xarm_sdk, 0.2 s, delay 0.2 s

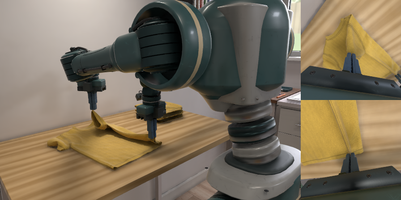R 321 21 854, 0 0 -100, 11 -99 0, 2. L 610 106 924, 1 0 -100, -81 -58 -1, 2. Base. Camera -305 561 1186, 74 -63 -23, -65 -76 -2
right.set_servo_cartesian([321.5, 20.8, 853.6, 179.9, 0.2, 6.3])
right.set_gripper_position(17)
left.set_servo_cartesian([609.9, 105.8, 924.0, -179.6, -0.4, -54.5])
left.set_gripper_position(14)
base.move(0.0, 0.0, 0.0)

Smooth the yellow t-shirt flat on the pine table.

right.set_servo_cartesian([319.5, 29.5, 841.8, 180.0, 0.2, 6.3])
right.set_gripper_position(29)
left.set_servo_cartesian([607.9, 134.8, 891.1, -179.7, 0.1, -54.5])
left.set_gripper_position(29)
